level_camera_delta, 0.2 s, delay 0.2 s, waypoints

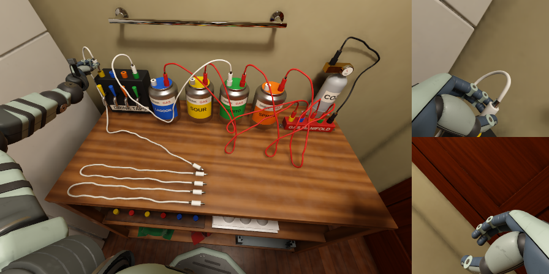R 643 282 226, 36 -15 92, 92 -9 -38, 26, tips 12 20 104, 20 59 105, 5 58 105, -8 34 55. L -447 336 663, 44 9 89, 90 0 -45, 10, tips 13 -26 104, 21 -48 106, 6 -49 105, -9 -37 47. Base. Head 13 50. Camera 582, 0 77 64, 100 0 0

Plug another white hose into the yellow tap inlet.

R500500500500500500499t500500500i500500500r500500500 L498504500501500499491t501477491i498511496m499511495r500501500 B500500500 E499500
